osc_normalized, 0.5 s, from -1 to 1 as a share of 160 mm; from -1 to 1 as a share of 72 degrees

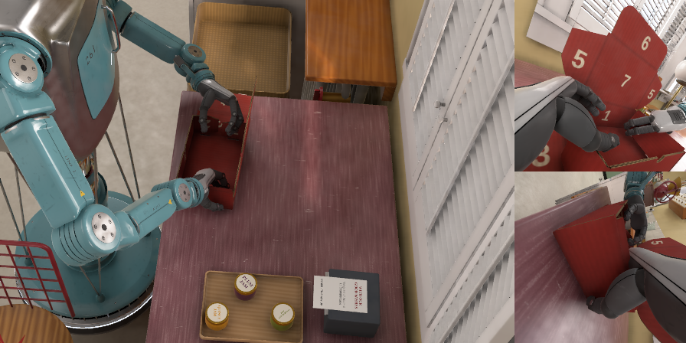R 412 -112 788, 53 5 -85, 1 100 6, 23, tips 16 31 123, 21 71 125, 4 69 125. L 378 64 843, 0 -96 -27, -99 5 -17, 46, tips 16 -15 125, 21 -76 125, 3 -76 125. Base. Camera 513 -1057 2224, -1 59 -81, 99 11 6

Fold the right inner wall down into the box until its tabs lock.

[0.011, -0.018, 0.013, -0.003, 0.001, 0.014, 0.92, 0.000, 0.051, -0.019, 0.001, -0.033, -0.012, 0.000, -0.024, -0.007, -0.015, 0.000, 0.002, 0.000, 0.000, 0.000, -0.01, -0.002, -0.007, 0.000, 0.000, -0.006, 0.000, 0.009, -0.003, 0.001, 0.000, 0.000, 0.000]
